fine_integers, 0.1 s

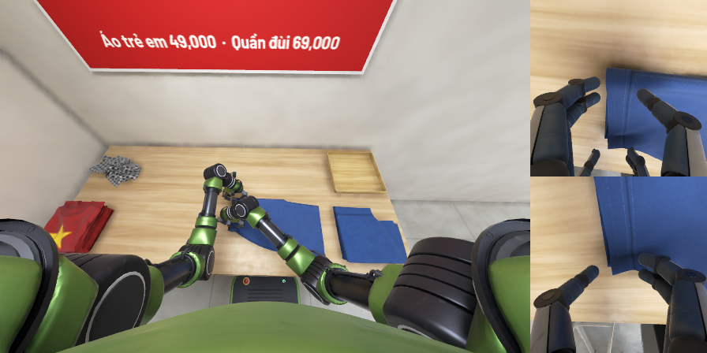R 376 163 864, 1 9 -100, -4 -99 -9, 52, tips 0 -35 145, 12 34 146, -12 34 146. L 518 160 862, 1 8 -100, -4 -100 -8, 48, tips 0 33 145, 12 -32 147, -12 -32 147. Base. Head 0 57. Camera 103 1 1719, 54 0 -84, 0 -100 0
37578,16268,86447,-30467,563,-113,5175,0,-3502,14514,1152,3375,14623,-1151,3390,14633,51812,16048,86249,-30588,569,-107,4803,0,3311,14538,1152,-3214,14659,-1151,-3191,14689,0,0,0,-2,10009

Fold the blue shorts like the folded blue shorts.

37464,16279,85783,-30821,568,-110,5208,0,-3514,14512,1152,3420,14613,-1152,3399,14626,51690,15768,85672,-30857,579,34,4816,0,3316,14533,1152,-3235,14651,-1152,-3202,14683,8,-2,0,-2,10009
